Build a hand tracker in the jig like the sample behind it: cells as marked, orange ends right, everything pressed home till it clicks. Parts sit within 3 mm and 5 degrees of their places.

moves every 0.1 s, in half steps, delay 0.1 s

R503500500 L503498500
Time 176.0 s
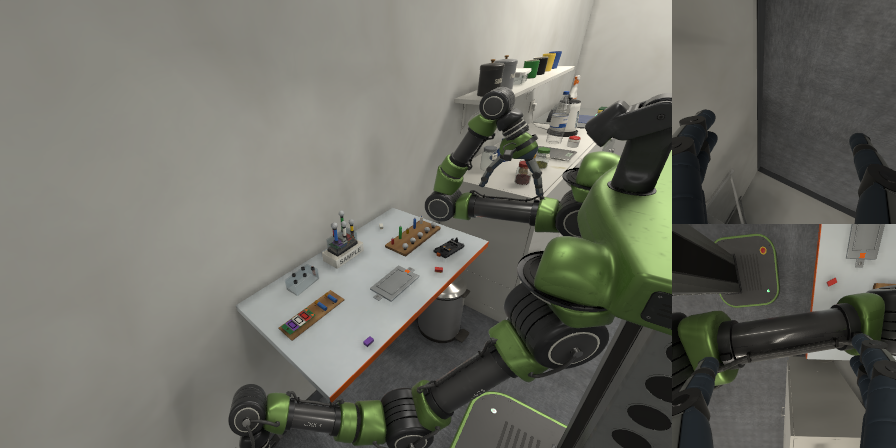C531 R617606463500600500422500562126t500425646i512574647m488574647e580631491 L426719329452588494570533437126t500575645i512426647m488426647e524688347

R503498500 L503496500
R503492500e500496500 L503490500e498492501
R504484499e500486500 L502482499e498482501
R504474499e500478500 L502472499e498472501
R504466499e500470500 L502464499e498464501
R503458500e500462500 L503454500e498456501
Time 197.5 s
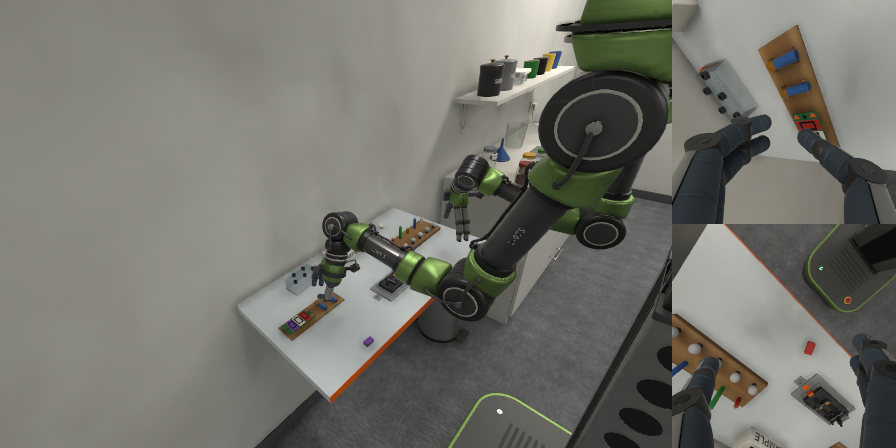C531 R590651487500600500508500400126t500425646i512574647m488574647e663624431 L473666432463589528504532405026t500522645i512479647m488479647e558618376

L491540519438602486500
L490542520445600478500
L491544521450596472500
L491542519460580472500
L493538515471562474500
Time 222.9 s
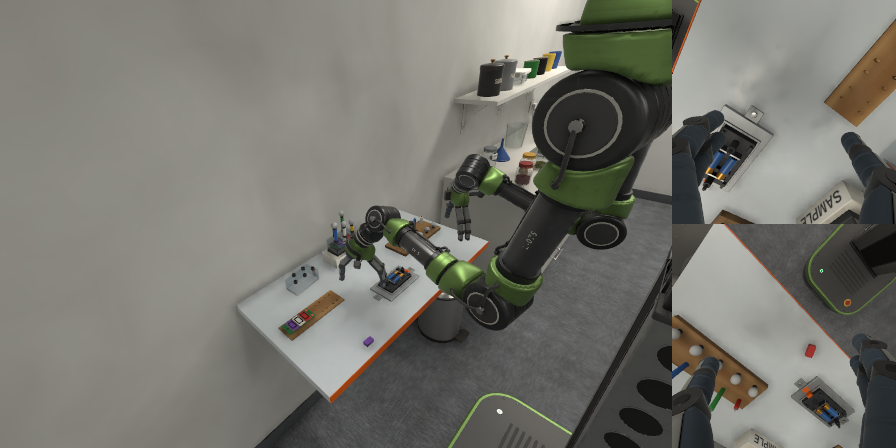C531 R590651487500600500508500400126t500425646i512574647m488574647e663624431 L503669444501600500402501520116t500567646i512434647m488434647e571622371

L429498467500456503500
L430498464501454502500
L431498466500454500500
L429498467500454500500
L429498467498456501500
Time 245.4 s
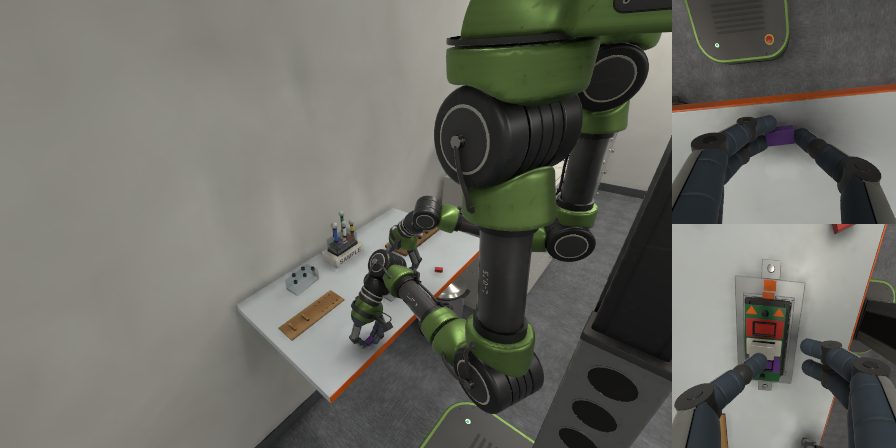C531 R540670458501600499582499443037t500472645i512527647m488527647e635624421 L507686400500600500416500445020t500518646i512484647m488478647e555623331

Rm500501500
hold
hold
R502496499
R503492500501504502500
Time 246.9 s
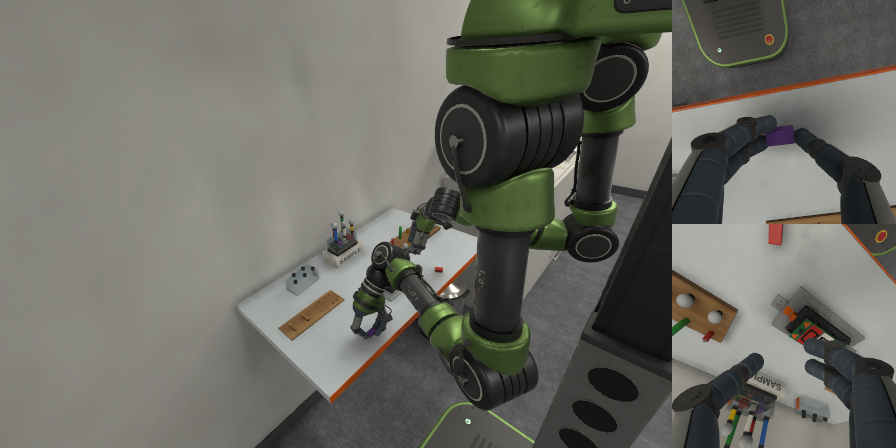C531 R551656473465592520473510404039t500471645i512528647m488528647e646622417 L510680409500600500407500462020t500518646i512484647m488478647e553623334

R539472534479610552500 L552452628500614500500
R541472532477608554500 L551454626503622500500
R541474530474606556500 L551458626503624500500
R540474528470604558500 L551464626503624500500
R540476525467602561500 L553472632503616500500
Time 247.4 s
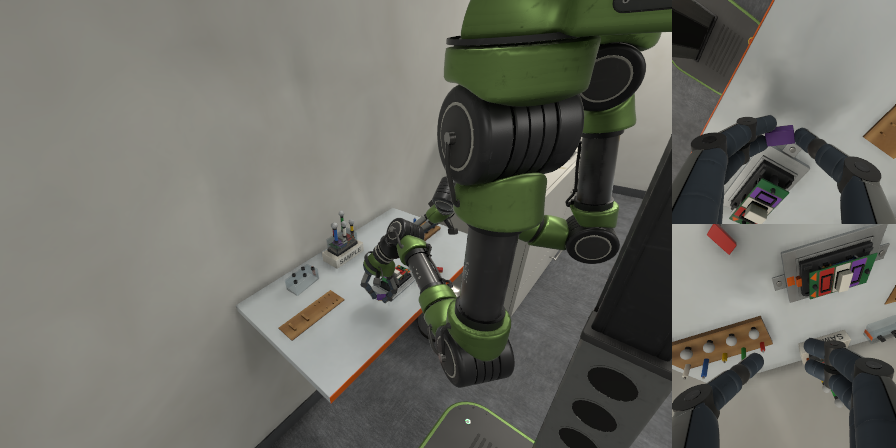C531 R559650481453580537417473452039t500471645i512528647m488528647e646622415 L521672436500600499410500544020t500518646i512484647m488478647e549624344

R540476525467600563500 L552482630504606499500
R542478524463598566500 L542496610503580498500
R542478524462596567500 L531508581503552498500
R542476524456594566500 L519510543502526499500
R542474524453592565500 L510506517
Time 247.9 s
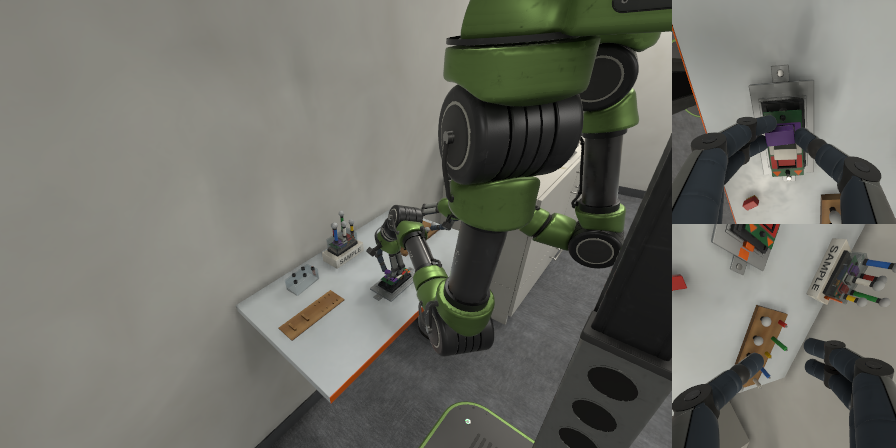C531 R567646487449569552431431524039t500471645i512528647m488528647e646621408 L529671457500600500446500584020t500518646i512484647m488478647e547624357

R540474525451592565500
R540474525449592563500
R542476524447592563500
R543478526446592561500
R545480525445592557500
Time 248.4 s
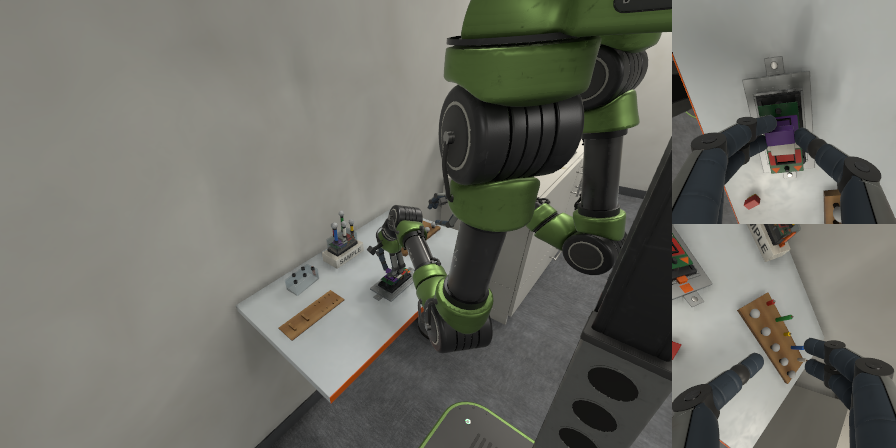C531 R576641493456568559500434575039t500471645i512528647m488528647e640621402 L529671458500600500447500585020t500518646i512484647m488478647e547624357

R546482523441594552500
R548484522439596546500
R549486524437596543500
R551488523438598537500
R552490524440602533500
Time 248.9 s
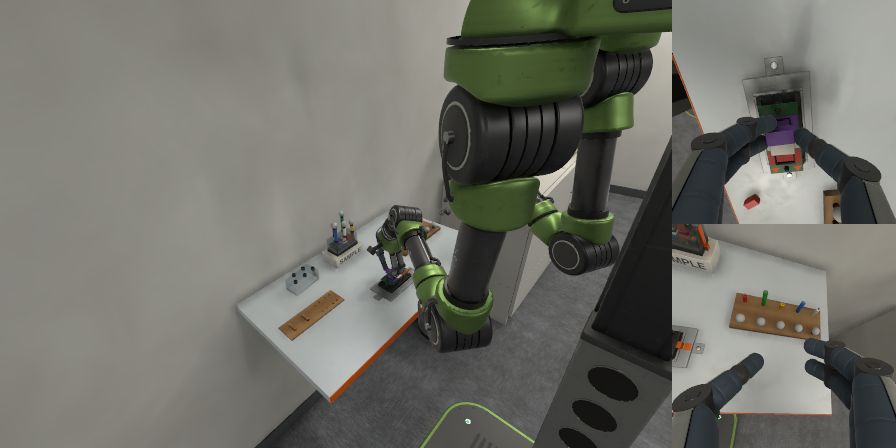C531 R586638498471580552569480570039t500471645i512528647m488528647e632622403 L529671458500600500447500585020t500518646i512484647m488478647e547624357

R555492522441604528500
R557494521443606524500
R558496522445608520500
R561498523446608514500
R565498525447606509500
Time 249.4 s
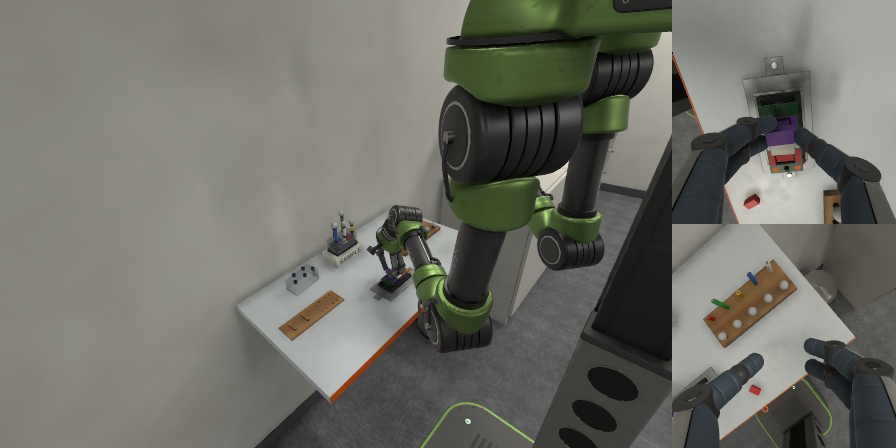C531 R599637503489595530599510503039t500471645i512528647m488528647e629623409 L529671458500600500447500585020t500518646i512484647m488478647e547624357

R566498527448602503500
R560496526453588499500
R552496521460568496500
R534496513475542496500
hold
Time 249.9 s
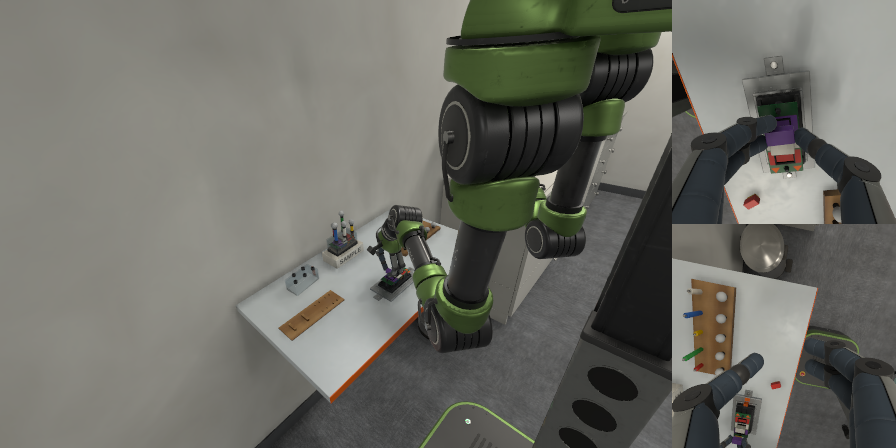C531 R610637508499600502584502445039t500471645i512528647m488528647e628624422 L529671458500600500447500585020t500518646i512484647m488478647e547624357

R506498498496508498500
hold
hold
hold
L500508497504500502500
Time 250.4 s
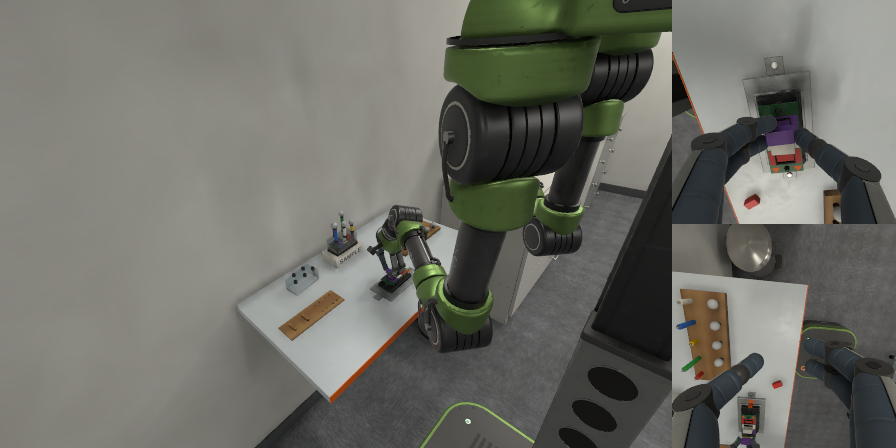C531 R611637508499600500582500442039t500471645i512528647m488528647e628624423 L529671457500600500447500585020t500518646i512484647m488478647e547624357

L500516497507500503500
L502520496
L500516497
L500512497
hold
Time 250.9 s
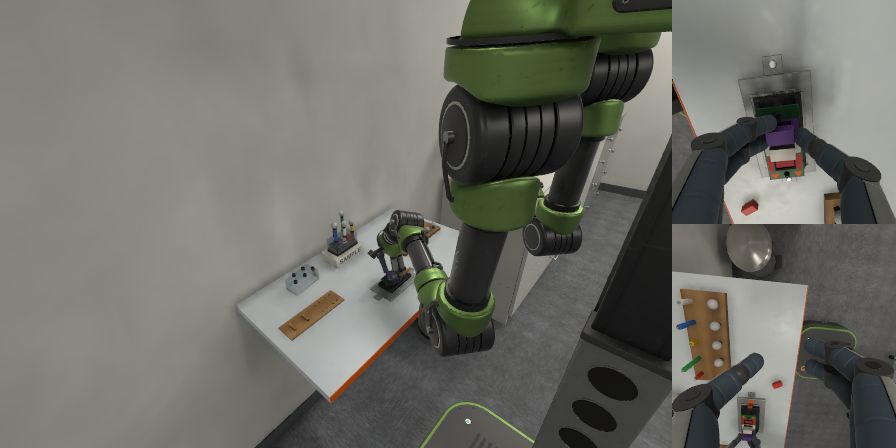C531 R611637508500600500582500442039t500471645i512528647m488528647e628624423 L529675458499600503447497585020t500518646i512484647m488478647e548624355

L500504497
hold
hold
L500500497m500502500
Lt500499500m500501500
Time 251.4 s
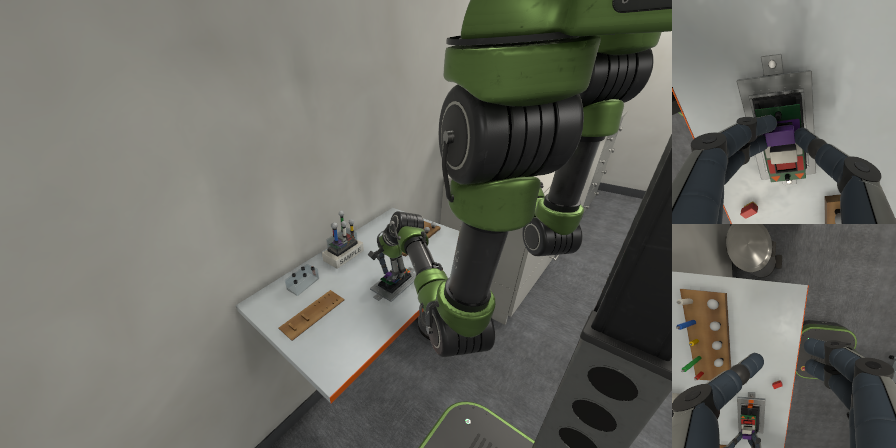C531 R611637508500600500582500442039t500471645i512528647m488528647e628624423 L529675457499600503447497585020t500518646i512484647m488478647e548624355

L499498498t500501500i500499500m500499500
L500490497t500502500i500497500m500498500
L503478493t500504500i500496500m500496500
L508470487t500505500i500495500m500495500
L519476469497502500500t500509500i500490500m500493500
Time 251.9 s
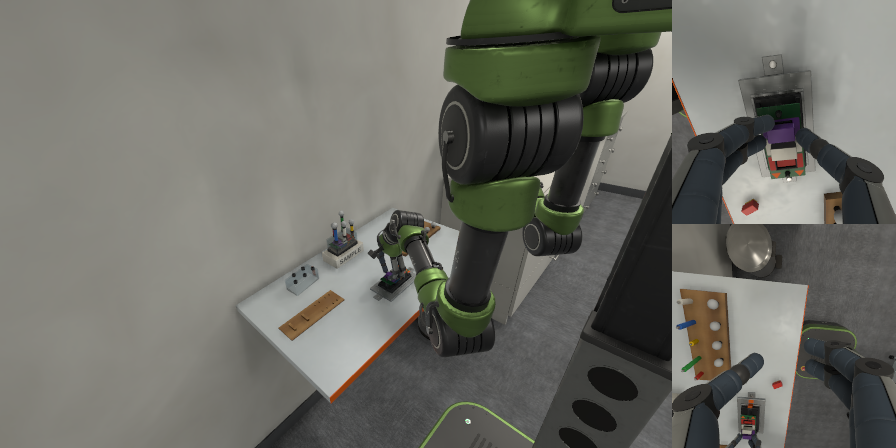C531 R611637508500600500582500442039t500471645i512528647m488528647e628624423 L530673457499600503447497585028t500522646i512481647m488474647e548624354

L532486455494502499500m500497499
L528500457m500500499
L517510473
L508518487t500500499m500501500
L504524495
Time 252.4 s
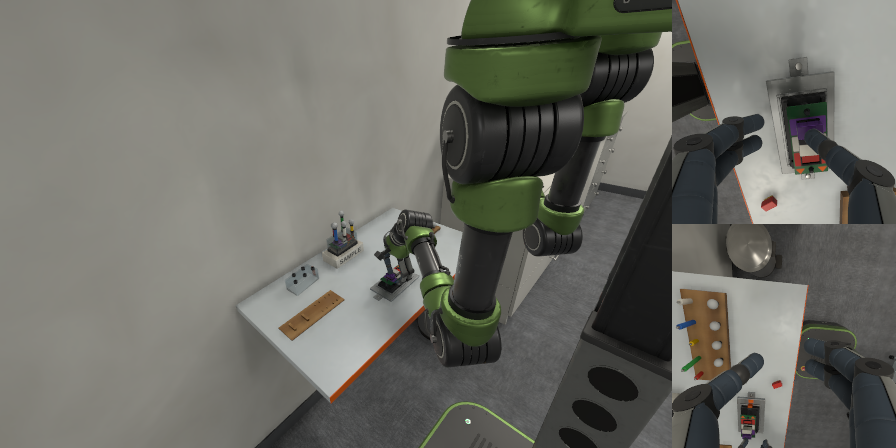C531 R611637508500600500582500442039t500471645i512528647m488528647e628624423 L534672451499600501448499585040t500529646i512472647m488472646e548624349

hold
L503520493
hold
Lt500500502
Lt500500502
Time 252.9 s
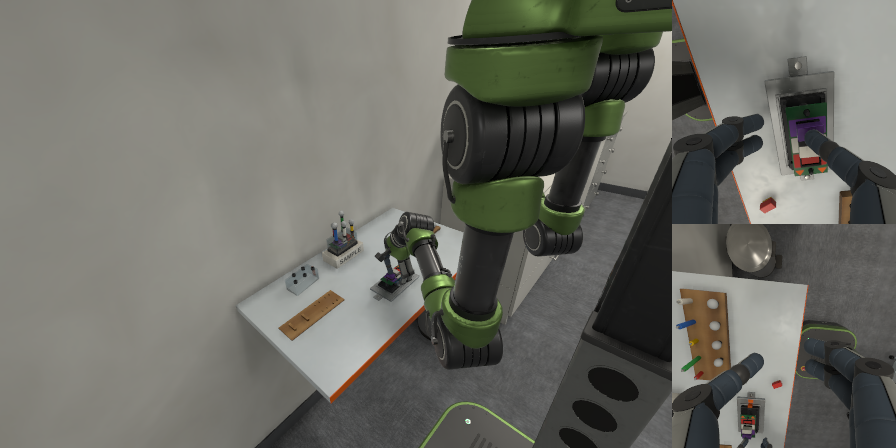C531 R611637508500600500582500443039t500471645i512528647m488528647e628624423 L534673451498600503448497585040t500529644i512472647m488472646e548624349

hold
L503522493
L504530492
L504532492
L504532492t500501502
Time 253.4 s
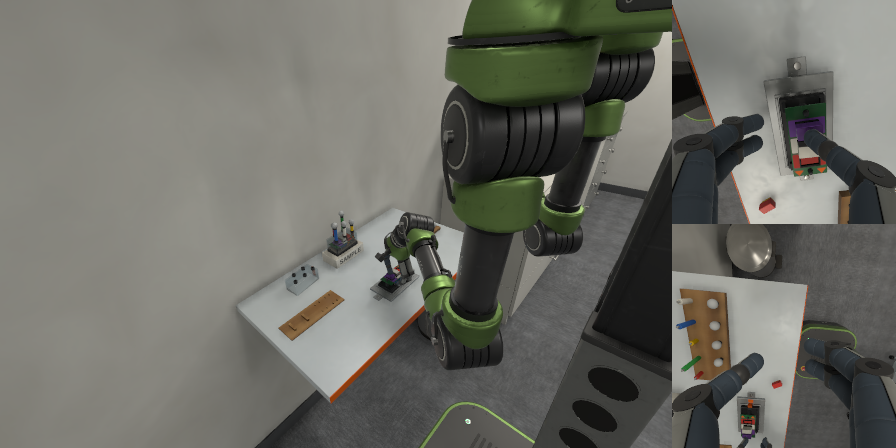C531 R611637508500600500582500442039t500471645i512528647m488528647e628624423 L534673451498600504448496585039t500528645i512472647m488472646e548624348

hold
hold
L503514493
L502498496
L500488497t500502502
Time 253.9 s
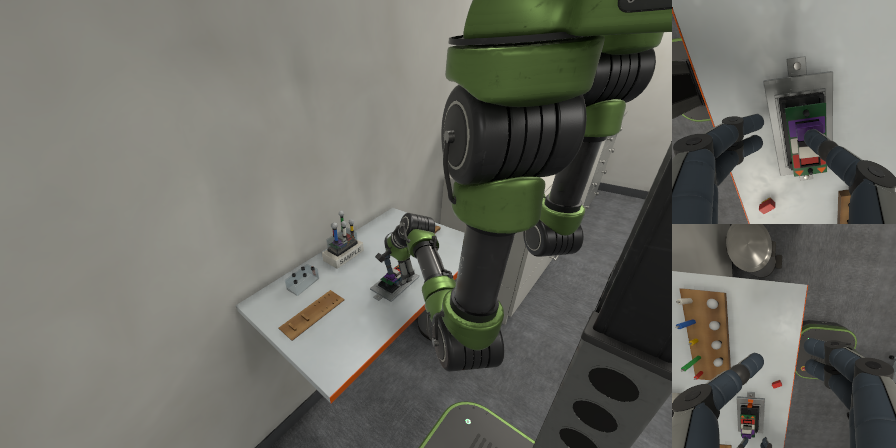C531 R611637508500600500582500442039t500471645i512528647m488528647e628624423 L534672451498600503448496585040t500529646i512472647m488472646e548624348

L504484502
L525482514496490498500
L554480528499476498500t500499499
L589484545499454498500
L614492559499434498500
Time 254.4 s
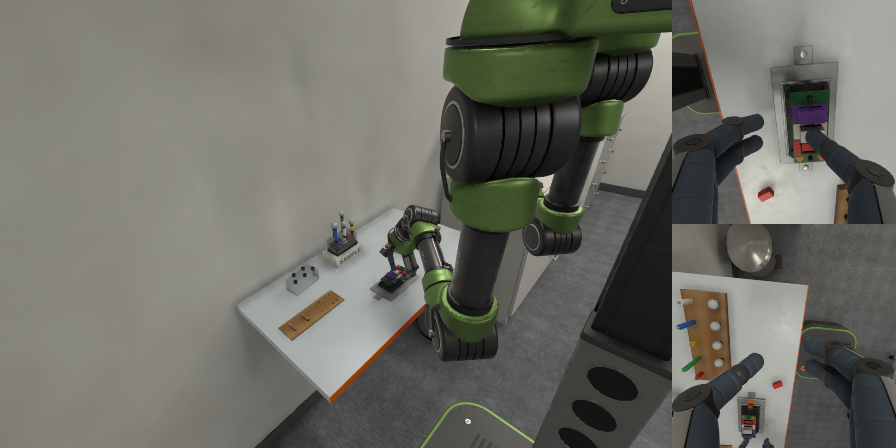C531 R611637508500600500582500442039t500471645i512528647m488528647e628624423 L541669455500600500438500579041t500530646i512472647m488472646e549624355

L628504568499418498500
L631516569500410500500
L623532565500414500500
L610544557500424500500
L586550544500442500500
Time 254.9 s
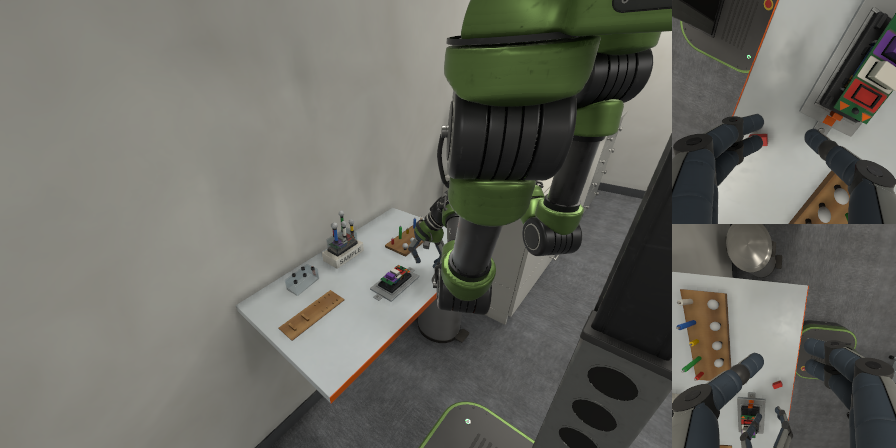C531 R611637508500600500582500442039t500471645i512528647m488528647e628624423 L566674469500600499405500531040t500529646i512472647m488472646e559617381

L561548530502460499500
L533534515
L516518506
hold
L502500499500500500500
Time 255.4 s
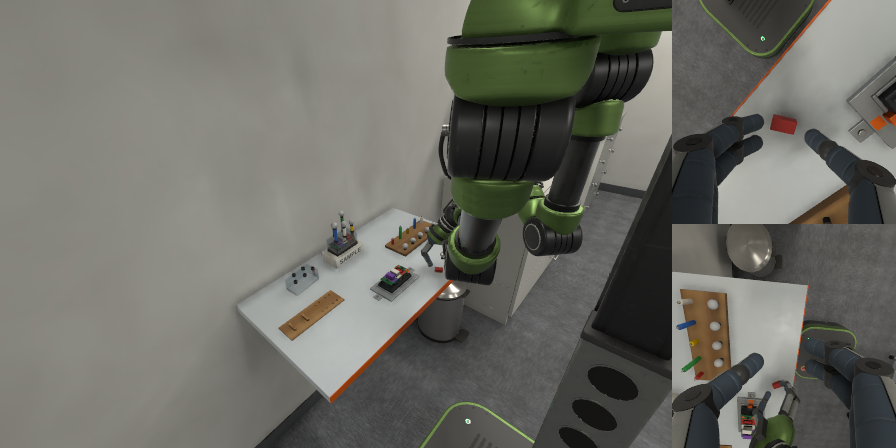C531 R611637508500600500582500442039t500471645i512528647m488528647e628624423 L575681473501600500401501514040t500529646i512472647m488472646e564612390

hold
hold
hold
L498514497
L499526498t500495500i500504500m500504500
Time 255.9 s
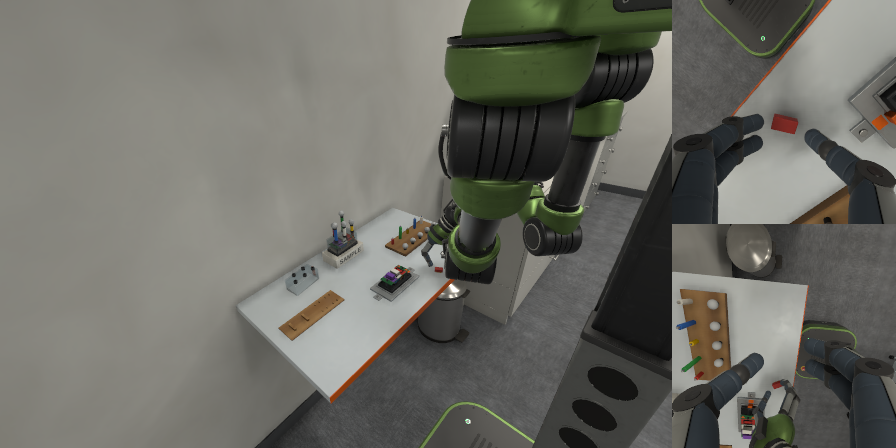C531 R611637508500600500582500442039t500471645i512528647m488528647e628624423 L575681473500600500401500514040t500529646i512472647m488472646e564612390

L499532498t500494500i500510500m500511500
L499524498t500494500i500505500m500510500
L500514497t500494500i500505500m500505500
Lt500497499i500502500
Lt500493498i500506499m500504499
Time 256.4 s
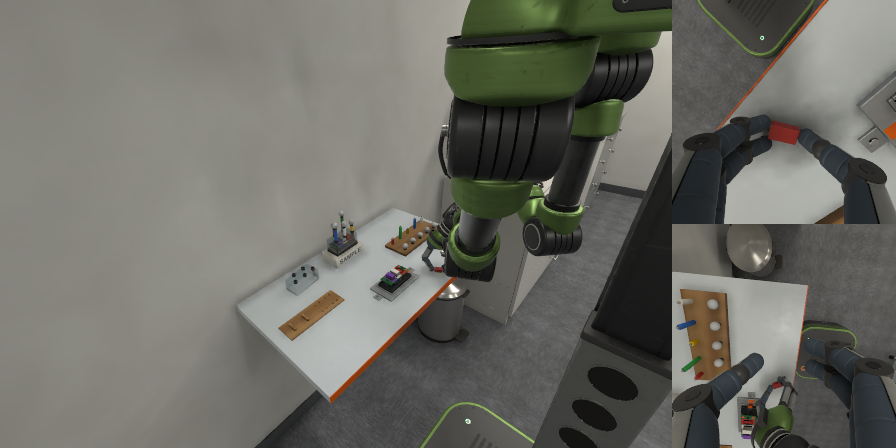C531 R611637508500600500582500442039t500471645i512528647m488528647e628624423 L574686473500600500401500514024t500521646i512479647m488481646e564612391

Lt500487495i500511497m500509497
Lt500484494i500514495m500512496
Lt500487495
L499494498i500517494
L499488498m500501500
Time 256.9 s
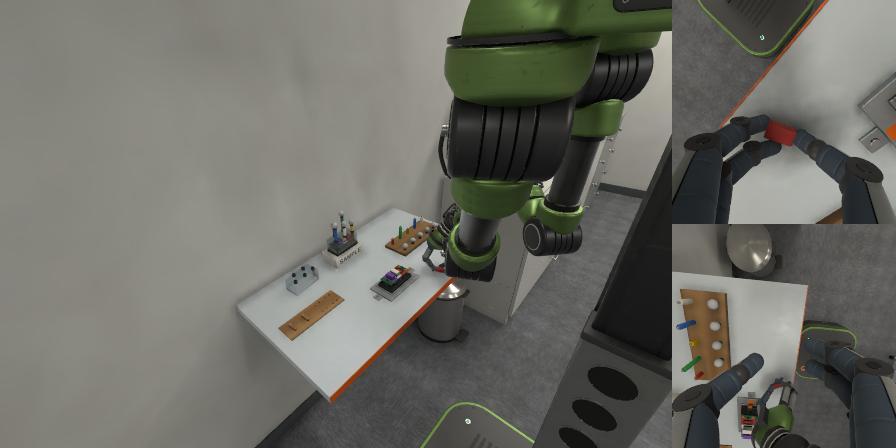C531 R611637508500600500582500442039t500471645i512528647m488528647e628624423 L575686473500600500401500514015t500517644i512479647m488492643e564612391

R484500502t500501500i500499500m500499500 L484474494501504502500t500490497i500516495
R458502510500498500500t500505499i500496499m500496499 L455462488500512500500t500491497i500514495m500499500
R428514522500494500500t500503500i500496500m500497500 L417446481500526500500t500492498i500513496
R400532532500492500500t500504499i500497499m500497499 L386434476499542498500t500493498m500498501
R388558536500490500500t500509497i500493498m500493498 L366432471497552500500i500514496
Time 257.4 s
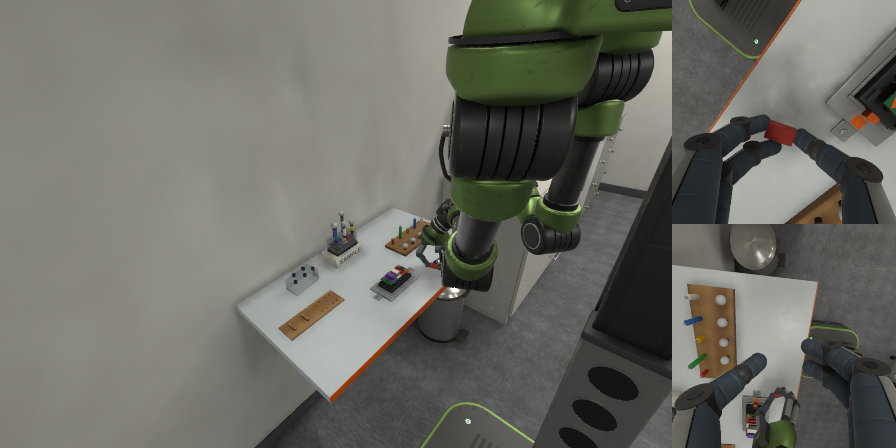C531 R602640511500600499583500444033t500475645i512524646m488525646e627624426 L564678471501600500403501526015t500517644i512479647m488491643e558616383

R390580535503488500500t500501500i500499500m500499500 L357442469497554500500t500494498i500512496
R397598532503486500500t500505499i500495499m500496499 L371464472498546501500
R406608530501486502500t500499501i500501501m500501501 L402488477498532501500t500495499i500511497m500498501
R412608529501488502500t500497501i500502501m500501501 L438504486t500496499i500510497
R417606528501490502500 L469506491501508502500t500496499
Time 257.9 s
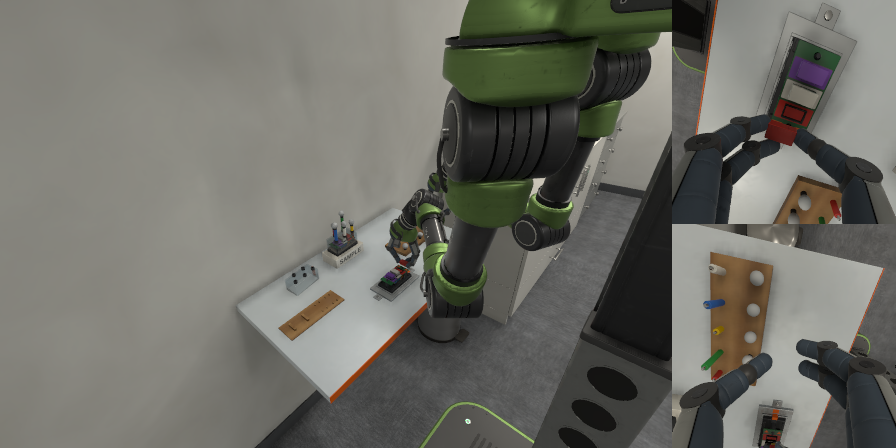C531 R580659519500600499588499452026t500479644i512521646m488522646e625624432 L540671466501600497415502553017t500518645i512479647m488489645e550621372

R428594522501492502500 Lt500497499i500509497m500498500
R441580518501494502500 L498500497t500498499
R461556511501496502500 Li500508498m500498501
Lt500495499i500510497m500499500
R493512500 Lt500491497i500512496m500503499
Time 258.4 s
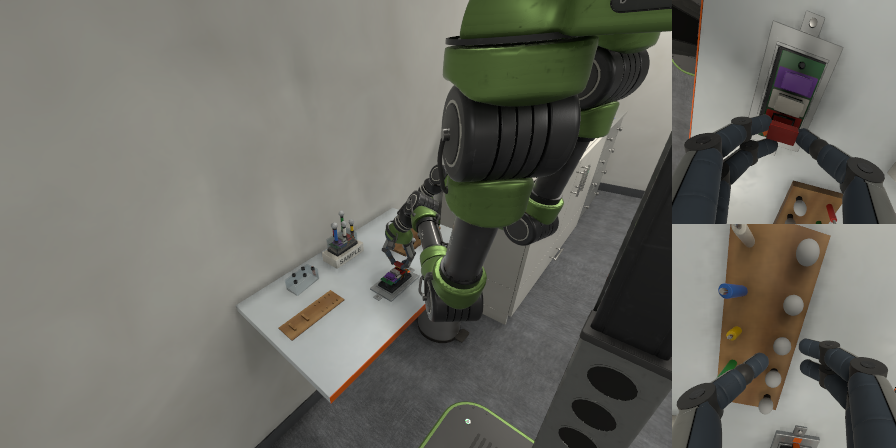C531 R569675523500600499590499456030t500476645i512523646m488523646e621623437 L538671466500600498416501554019t500519645i512480647m488487645e550621371

Lt500490496i500513496m500504498
Lt500490497m500504499
Lt500492498m500502500
hold
L499500498498498497500t500493498i500511496m500499500
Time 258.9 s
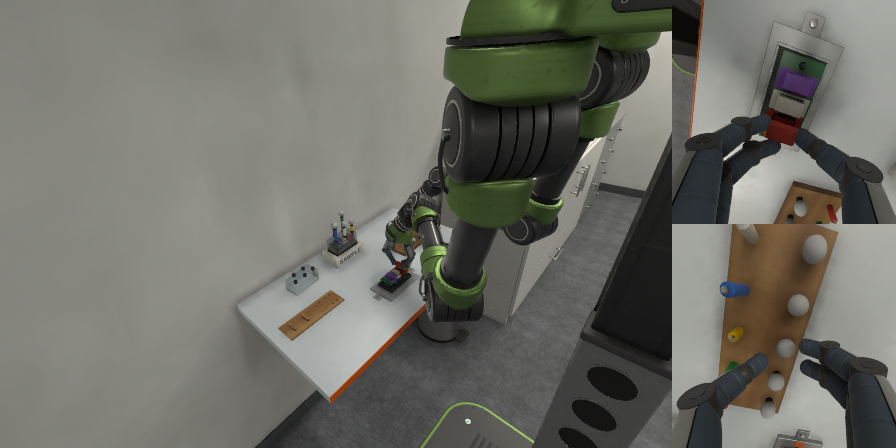C531 R568675523500600499590500456030t500476645i512523646m488523646e621623437 L538672466500600498416501554016t500518645i512480647m488490644e550621371

L499504498495498494500t500495498i500510497m500498500
L499510498495498494500t500497499i500508498m500497501
L499516498t500498499m500497501
L499518498t500496499i500509497
L499516498t500494499i500510497m500501500
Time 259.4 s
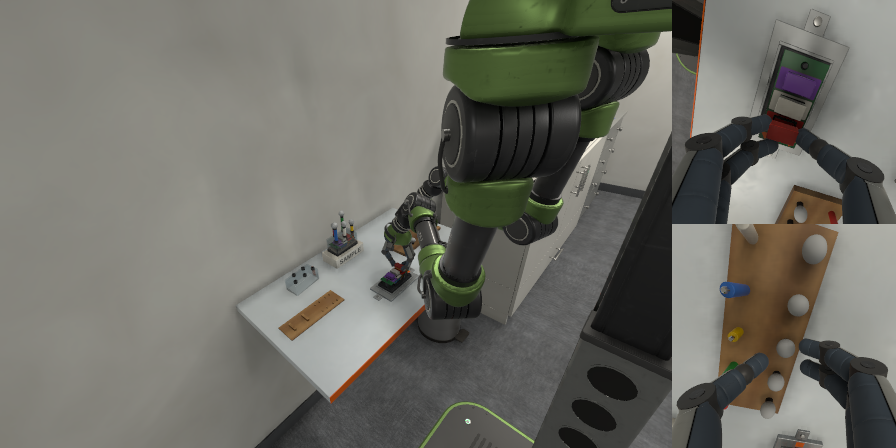C531 R568675523500600499590500456030t500476645i512523646m488523646e621623437 L538674466504600496415505553019t500519645i512480647m488487645e549620373

L500512497t500492498i500511497
L500508497m500502499
Lt500494498i500510497m500501500
Lt500496499i500508497m500499500
Lt500498499i500507498m500498501
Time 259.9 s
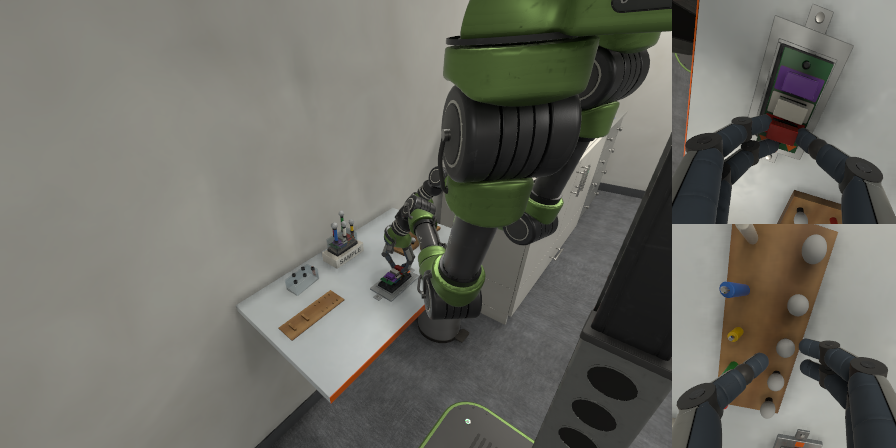C531 R569675523500600499590500456030t500476645i512523646m488523646e621623437 L538676466504600496415505553018t500519645i512480647m488488645e549620373

Li500506498m500497501
Lm500497501
Lt500496499i500508498m500499500
Lt500498500i500504499m500501500
L499502498t500500501i500500501
L500500497t500502500i500498500m500499500
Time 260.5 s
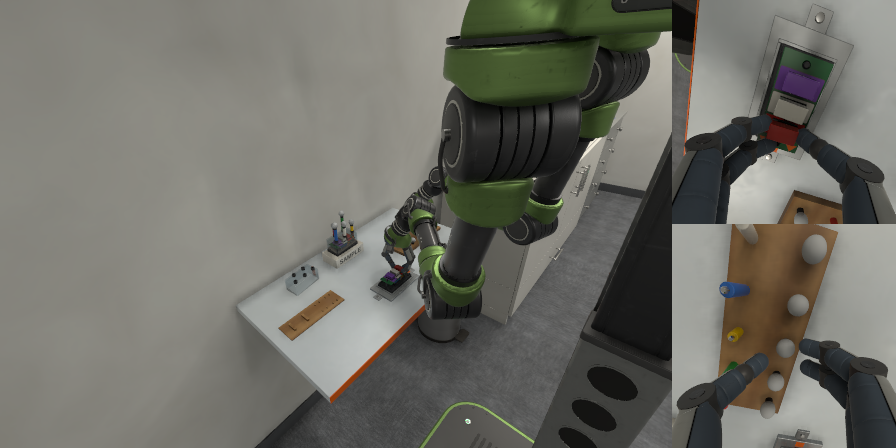C531 R569675523500600499590500456030t500476645i512523646m488523646e621623437 L538676466504600496415505553020t500520646i512479647m488486646e549620373

L500496497t500503500i500497500m500497500
L502484496t500504500i500496500m500495500
L505468494t500508500i500493500m500489501
L518466484504500502500i500495500m500489501
L538476468506500505500
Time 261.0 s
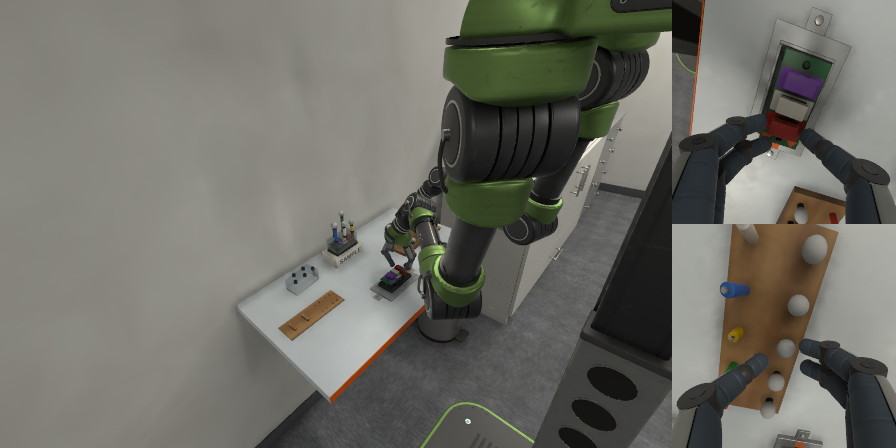C531 R568675523500600499590500456030t500476645i512523646m488523646e621623437 L539672466503600496415505553036t500527646i512473647m488477646e549621372

L545492463507500507500m500495500
L533504471
L517514486
L505522494
L502526496
